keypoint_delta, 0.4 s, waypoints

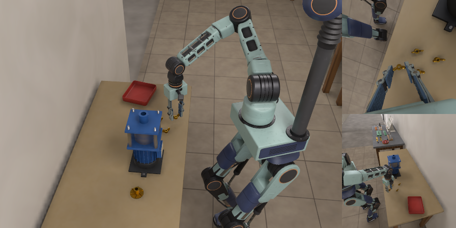R 22 1153 1295, 2 100 0, -86 1 -52, 40. Base. Camera 1212, 0 66 75, 100 0 0

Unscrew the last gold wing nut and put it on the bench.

R501534500491500494508499507 B500500500
